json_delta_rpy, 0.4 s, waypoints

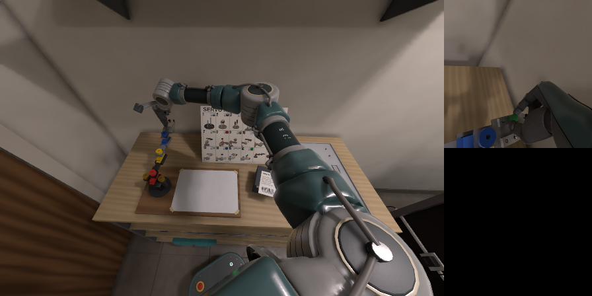R 730 -65 219, 0 0 -100, 98 22 0, 3, tips 15 35 124, 16 59 125, 7 45 63, -10 42 56, -22 42 51. Base. Head -29 50. Camera 123 -40 685, 56 -31 -77, -49 -87 0

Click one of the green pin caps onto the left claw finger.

{"arm": {"position": {"x": -0.4, "y": -0.1, "z": -2.7}, "grip": 0.00, "thumb": {"thumb_x": 1.4, "thumb_y": 11.2, "thumb_z": -3.6}, "index": {"index_x": 2.0, "index_y": -10.3, "index_z": -3.0}, "middle": {"middle_x": -0.1, "middle_y": 0.1, "middle_z": 0.4}, "ring": {"ring_x": 0.2, "ring_y": -0.1, "ring_z": 0.2}, "little": {"little_x": 0.6, "little_y": -0.4, "little_z": 0.2}}, "head": {"pan": 0.1, "tilt": 0.0}}
